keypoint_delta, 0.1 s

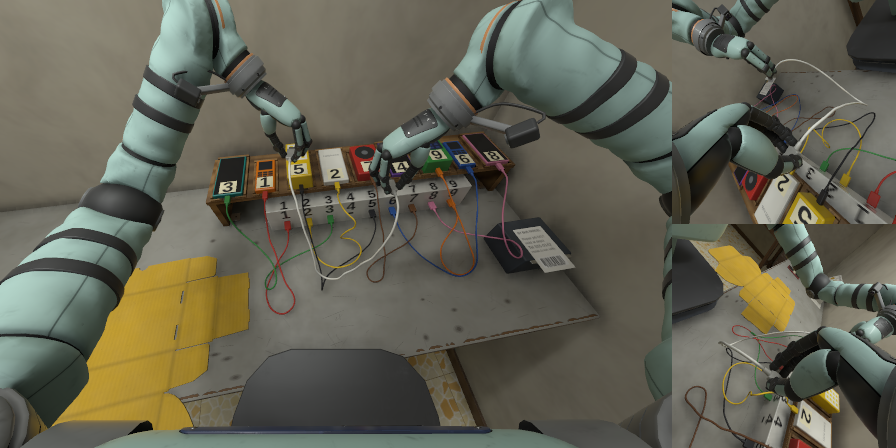R 92 258 267, -1 100 0, -100 -1 -9, 8, tips 13 28 104, 21 48 106, 5 49 105. L -85 259 349, 0 100 0, -98 0 22, 10, tips 13 -27 104, 20 -49 105, 5 -50 105. Base. Head 0 48. Camera 536, 0 81 59, 100 0 0

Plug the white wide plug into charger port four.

R499499498492501500508501502t502516495i498492497m500494497 L499499498510501499491501503t499486495i498505498m500509496 B524478501
